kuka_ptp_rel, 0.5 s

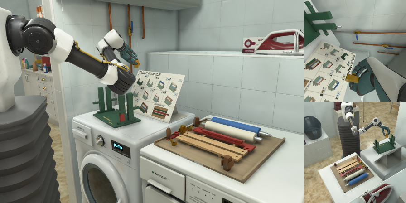R joints 20 53 107 16 -78 -19, 496 -571 1194, 13 -76 -64, 99 17 0, 23, tips 15 27 124, 21 66 125, 4 64 125, -13 59 121, -28 62 110. Torso joints 443. Base. Camera -813 -361 1306, 94 -22 -26, -24 -97 -2

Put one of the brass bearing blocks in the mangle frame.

PTP_REL {A1 -0.64, A2 0.96, A3 -0.11, A4 0.69, A5 0.72, A6 0.73}
GRIP(7.9)
SET_base({forward 22.5, left 45.8, turn_left 12.21})
